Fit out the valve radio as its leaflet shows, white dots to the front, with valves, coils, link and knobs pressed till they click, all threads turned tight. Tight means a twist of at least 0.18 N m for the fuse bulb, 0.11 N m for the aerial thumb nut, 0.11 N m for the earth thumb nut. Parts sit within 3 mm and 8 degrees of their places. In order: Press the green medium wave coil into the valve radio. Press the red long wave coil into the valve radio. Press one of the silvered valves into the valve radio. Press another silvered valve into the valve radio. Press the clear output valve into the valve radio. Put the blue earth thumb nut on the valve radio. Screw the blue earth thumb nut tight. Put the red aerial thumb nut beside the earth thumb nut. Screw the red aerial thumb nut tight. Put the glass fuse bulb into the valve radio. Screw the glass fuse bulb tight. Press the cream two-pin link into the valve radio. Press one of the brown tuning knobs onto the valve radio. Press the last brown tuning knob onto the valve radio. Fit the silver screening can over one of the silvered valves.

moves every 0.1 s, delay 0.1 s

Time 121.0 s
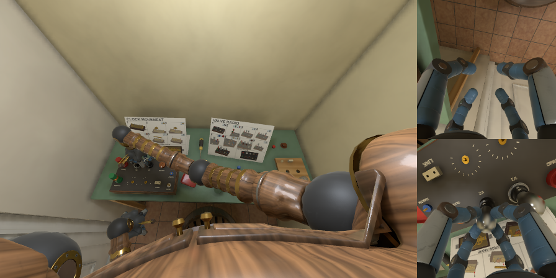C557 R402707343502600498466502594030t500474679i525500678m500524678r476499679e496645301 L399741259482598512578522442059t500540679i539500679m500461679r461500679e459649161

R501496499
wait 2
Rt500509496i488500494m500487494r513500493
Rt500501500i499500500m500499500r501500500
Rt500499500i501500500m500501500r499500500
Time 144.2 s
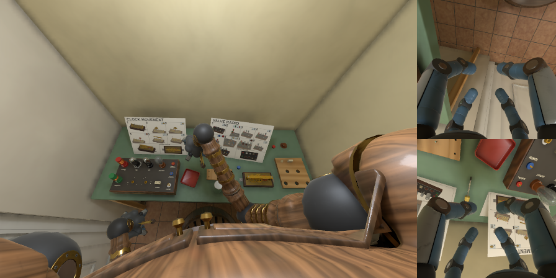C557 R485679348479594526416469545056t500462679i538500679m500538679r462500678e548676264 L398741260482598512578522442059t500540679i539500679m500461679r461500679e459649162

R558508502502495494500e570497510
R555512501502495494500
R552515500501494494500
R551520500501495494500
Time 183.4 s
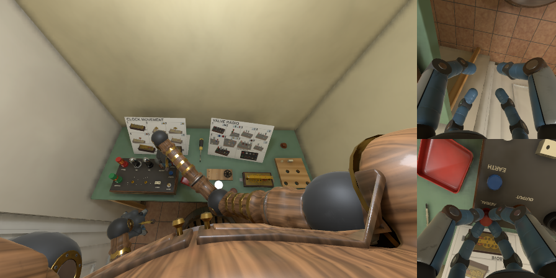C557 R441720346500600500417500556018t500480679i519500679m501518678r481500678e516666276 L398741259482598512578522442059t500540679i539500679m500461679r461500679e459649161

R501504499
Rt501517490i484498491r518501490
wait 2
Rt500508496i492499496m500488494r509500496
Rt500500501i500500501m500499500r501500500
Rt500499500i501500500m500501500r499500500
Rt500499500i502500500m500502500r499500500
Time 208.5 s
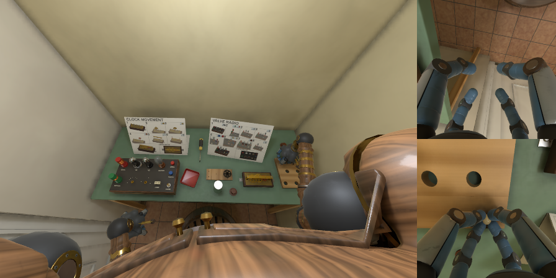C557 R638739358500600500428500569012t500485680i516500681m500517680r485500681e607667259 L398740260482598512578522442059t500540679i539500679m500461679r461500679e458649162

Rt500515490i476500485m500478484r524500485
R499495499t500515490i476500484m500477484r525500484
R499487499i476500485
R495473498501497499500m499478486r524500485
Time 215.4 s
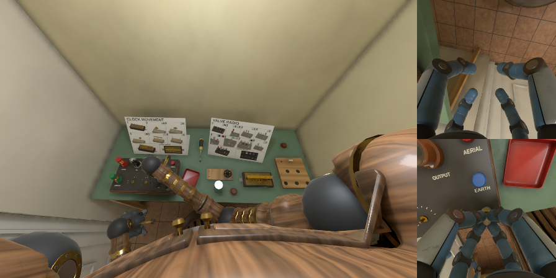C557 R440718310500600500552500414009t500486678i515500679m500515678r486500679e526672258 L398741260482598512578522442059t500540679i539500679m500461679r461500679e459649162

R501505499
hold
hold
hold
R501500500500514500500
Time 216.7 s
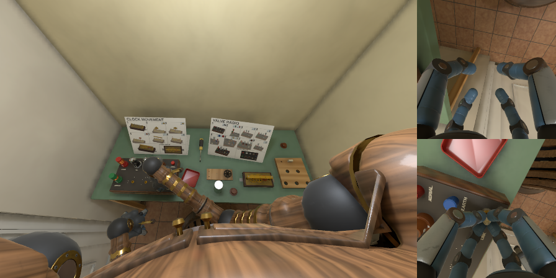C557 R440719310500600500447500415009t500486678i515500679m501515678r486500679e525672255 L398741260482598512578522442059t500540679i539500679m500461679r461500679e459649162

R501499500500551500500e493497491
R501499500500550500500
R501499500500550500500
R501499500500549500500e490496488
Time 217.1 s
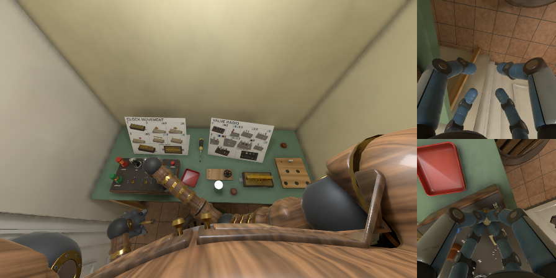C557 R440719310500600500403500477009t500486678i515499679m501515678r486500679e523671251 L398741260482598512578522442059t500540679i539500679m500461679r461500679e459649162

R501499500500548500500
R501499500500547500500
R501499500500546500500e494497494
R500499500500545500500e497499499
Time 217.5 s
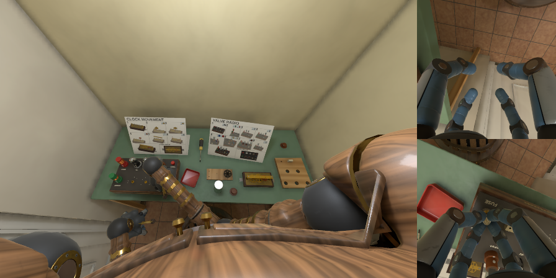C557 R440719310500600500413500549009t500486678i515499679m501515678r486500679e520669247 L398741260482598512578522442059t500540679i539500679m500461679r461500679e459649162

R500499500500545500500e499499501
R501499500500546500500e499499501
R501499500500546500500e499500500
R501499500500546500500e499500500
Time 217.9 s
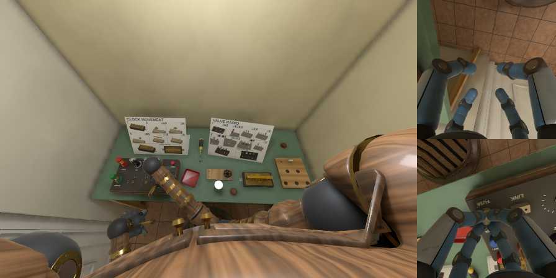C557 R440719310500600500465500594009t500485678i515499679m501515678r486499679e519669246 L398741260482598512578522442059t500540679i539500679m500461679r461500679e459649162

R501499500500546500500e500500500
R501499500500545500500e500500501
R501499500500545500500e500500500
R501499500500546500500e500500500
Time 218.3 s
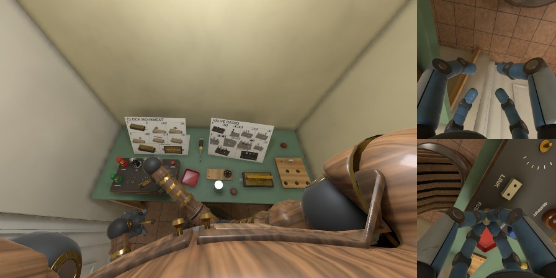C557 R440719310500600499534501594009t500485678i515499679m501515678r486499679e519669246 L398741260482598512578522442059t500540679i539500679m500461679r461500679e459649162

R501499500501546500500e500500500
R501499500501546500500e500500500
R501499500500546500500e499500500
R501499500500540500500e499499501
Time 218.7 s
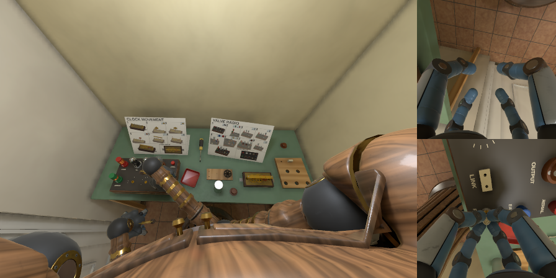C557 R440719310500600500587500550009t500485678i515499679m501515678r486499679e519669246 L398741260482598512578522442059t500540679i539500679m500461679r461500679e459649162

R501499500500522500500
hold
hold
R501499500500500500500t500513493i481502489m499482489r520499488
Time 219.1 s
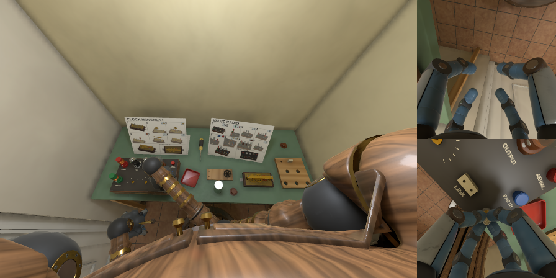C557 R440720310500600500599500515009t500485678i515499679m501515678r486499679e519669246 L398741260482598512578522442059t500540679i539500679m500461679r461500679e459649162

Rt500506497i491501495m500492495r509500495
Rt500499500i500499500m500501500r499500500
Ri501500500
Rt500498500i502500500m500501500r499500500
R501500500t500498499i502500499m500502499r499500499
Rt500497499i503500499m500503499r497500499
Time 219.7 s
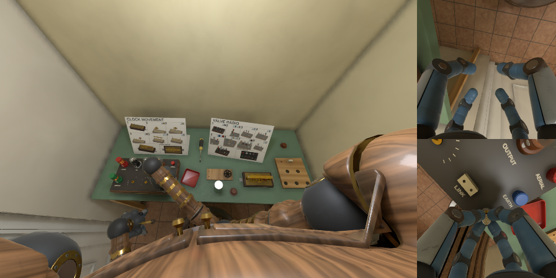C557 R440719310500600500599500515014t500483679i517499679m500517679r484499679e519669246 L398741260482598512578522442059t500540679i539500679m500461679r461500679e459649162

Ri503500500
R501499500500499500500t500499500
R501500500500484500500t500499501m500501501r498500501
R501501499500463500500m500501501
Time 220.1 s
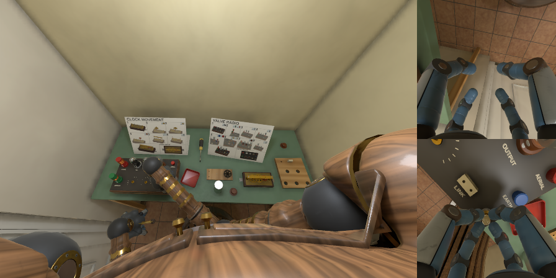C557 R440720310500600500599500515019t500481678i520499678m500519678r481499678e519669246 L398741260482598512578522442059t500540679i539500679m500461679r461500679e459649162

R501502499500452501500
R502501500500450501500i501501500
R502500500500451500500
R501500500500451500500
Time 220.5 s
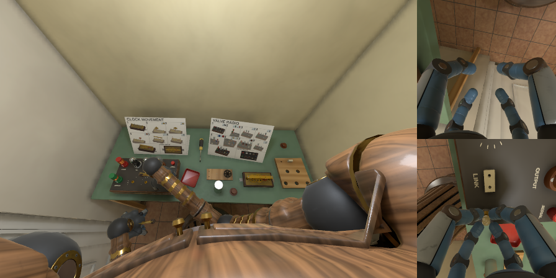C557 R440720310500600500569500572021t500480679i520499679m500520679r480499679e523671251 L398741260482598512578522442059t500540679i539500679m500461679r461500679e459649162

R500499500499451500500t500499500e502502506
R501499500499451500500
R501499500500451501500
R501500499500451501500
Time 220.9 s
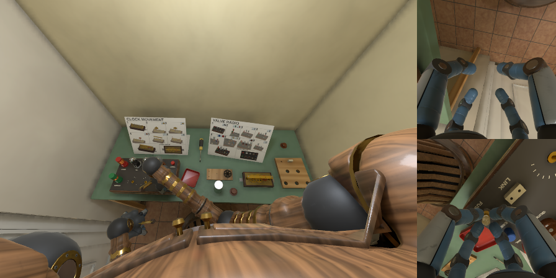C557 R440720310501600500501500600021t500479679i521500679m500520679r480499679e525672255 L398740260482598512578522442059t500540679i539500679m500461679r461500679e459649162

R501500499500451500500e502500504
R501499500500451500500
R501499500500451500500
R501500499500451500500
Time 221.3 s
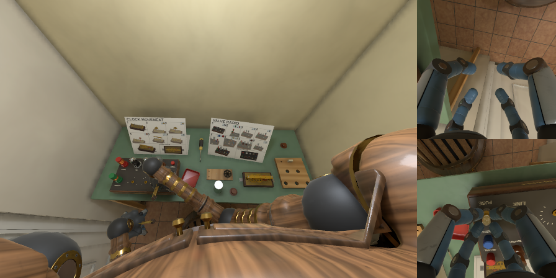C557 R440720310500600500432500573022t500479679i521500679m500520679r480499679e527672258 L398741260482598512578522442059t500540679i539500679m500461679r461500679e459649162

R501500499500452500500
R501500500499453500500
R501499500499453500500e500500501
R501499500500453501500
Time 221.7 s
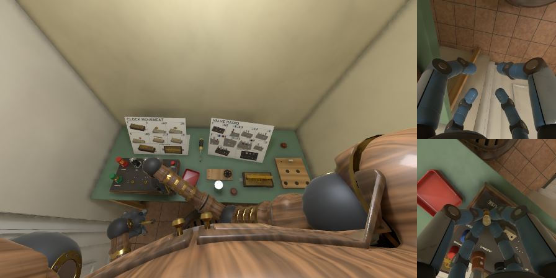C557 R440720310500600500400500508022t500479679i521500679m500520679r480499679e528673260 L398741260482598512578522442059t500540679i539500679m500461679r461500679e459649162

R501499499500453501500
R501499500500453500500
R501499499500453500500
R501500499500453500500
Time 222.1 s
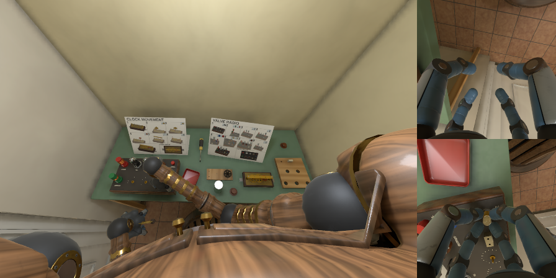C557 R440720310500600499420500440022t500479679i521500679m500520679r480499679e529673262 L398741260482598512578522442059t500540679i539500679m500461679r461500679e459649162

R501500500500453501500
R501499500500453501500e501500500
R502499499501453500500
R501499499501453500500
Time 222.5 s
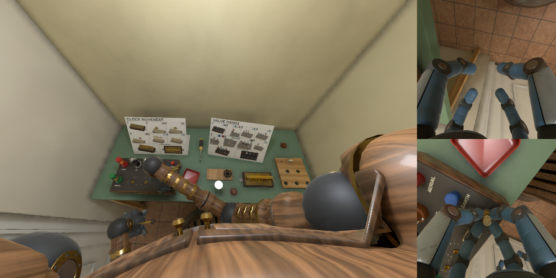C557 R440720310500600499480499402022t500479679i521500679m500520679r480499679e529673263 L398741260482598512578522442059t500540679i539500679m500461679r461500679e459649162

R501500500500453500500
R501500500500453501500
R501499500500466501500
R502499499500485500500
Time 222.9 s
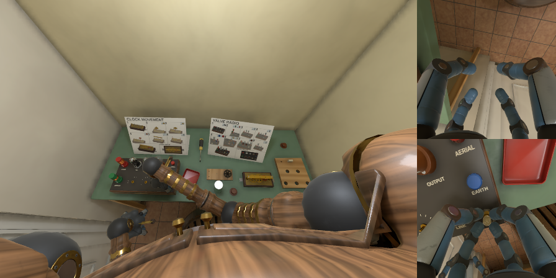C557 R440720310500600500550500414022t500479679i521500679m500520679r480499679e530673264 L398741260482598512578522442059t500540679i539500679m500461679r461500679e459649162

hold
R501500499
hold
hold
Rt500503500i497500500m500497500r504501500
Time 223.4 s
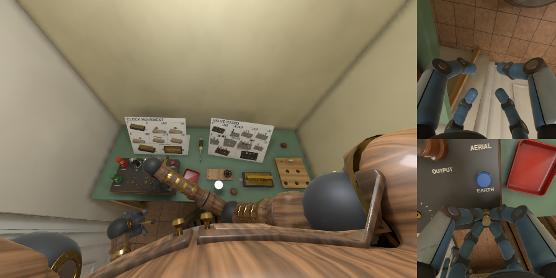C557 R440720310500600500561500421022t500479679i521500679m500520679r480499679e530673265 L398741260482598512578522442059t500540679i539500679m500461679r461500679e459649162

Rt500505500i496500500m500495500r506501500
Ri495500500
Rt500505500i495500500m500495500r507500499
Rt500505500i495500500m500499500r501500499
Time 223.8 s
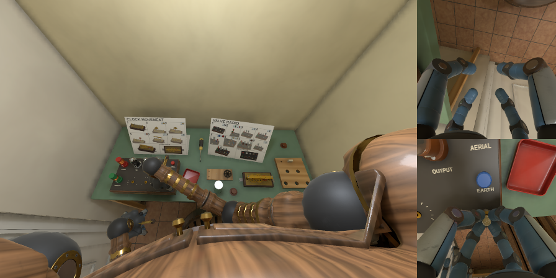C557 R440720310500600500561500421014t500483679i517500679m500517679r484500680e530673265 L398741260482598512578522442059t500540679i539500679m500461679r461500679e459649162

Rt500501500i499500499m499498499r504500498
Rt500505496i490500494m499489494r512500493
Rt500510493i485500490m500482489r519500489
R501499499500503500500i485500491m500483490
R501499500500515500500
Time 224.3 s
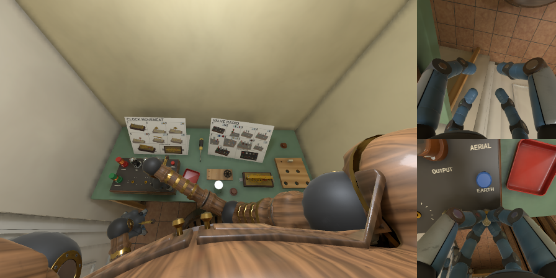C557 R440720310500600500561500421010t500485678i515500678m500515679r485500679e530673265 L398741260482598512578522442059t500540679i539500679m500461679r461500679e459649162

R500499500500528500500
R500499500500539500500i485500491m499483490r518500489e497500495
R501499500500545500500t500512493i481500489m499480488r521500487
R500499500500548500500t500513492i479500487m499478486r523500486
